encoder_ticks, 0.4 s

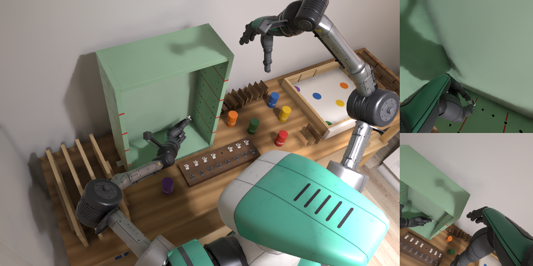R joints 157 37 -91 77 -77 103 -139, 467 -169 558, 0 0 -100, 100 0 0, 96, tips 15 -12 123, 21 106 124, 4 106 125, -13 107 122, -28 104 102. L joints 107 27 -127 96 -31 -25 -86, 621 -65 121, 37 -91 19, -63 -9 78, 2, tips 15 -34 124, 16 -58 126, 6 -44 68, -10 -41 61, -21 -40 55. Torso joints 192. Base. Camera -32 327 1126, 47 -34 -81, -46 -88 10
3831,2467,1013,2923,1167,3224,471,96,15,-12,123,21,106,124,4,106,125,-13,107,122,-28,104,102,3268,2358,609,3141,1691,1767,1073,2,15,-34,124,16,-58,126,6,-44,68,-10,-41,61,-21,-40,55,192,0,0,2048

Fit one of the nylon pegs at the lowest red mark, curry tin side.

3827,2470,1011,2929,1166,3221,474,96,15,-12,123,21,106,124,4,106,125,-13,107,122,-28,104,102,3248,2353,604,3087,1509,1776,1051,0,16,-38,123,17,-53,125,6,-44,69,-10,-41,61,-20,-40,56,194,0,0,2048
